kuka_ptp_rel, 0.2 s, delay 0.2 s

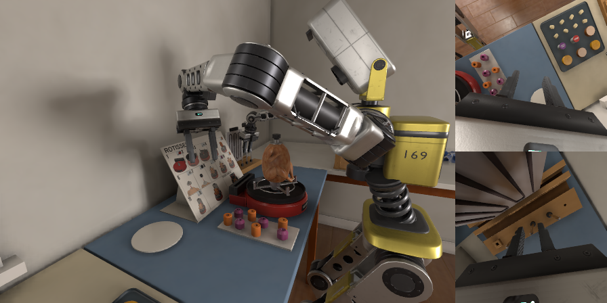R joints 100 38 -115 53 -81 68 -143, 625 -375 121, 24 -11 -97, -39 -92 0, 28. L joints 132 49 -123 90 -66 115 -5, 394 344 289, -32 25 -91, 62 78 0, 48. Torso joints 381. Base. Camera 63 768 435, 51 -83 -24, -86 -51 -3

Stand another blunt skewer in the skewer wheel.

R: PTP_REL {A1 0.08, A2 0.04, A3 0.02, A4 0.02, A5 0.01, A6 0.10, A7 -0.02}
R: GRIP(0.0)
